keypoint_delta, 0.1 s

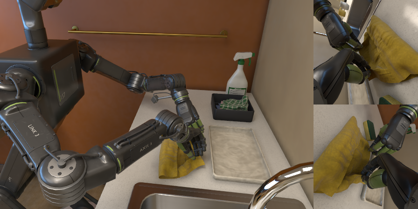R 128 526 635, 42 90 -10, 23 0 97, 0, tips 15 43 122, 21 55 125, 4 55 125, -13 52 122, -28 54 109. L 142 526 752, 44 90 -2, 5 0 100, 0, tips 17 -42 123, 22 -56 125, 4 -54 124, -12 -50 122, -27 -53 109. Base. Camera 1483, 0 46 89, 100 0 0

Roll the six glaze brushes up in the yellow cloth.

R483499503517492495517492495t501504499i499496498m500500500r500499500l500499500 L483500502517491499517491499t501482492i499513495m500504498r500500500l500501500 B500500500
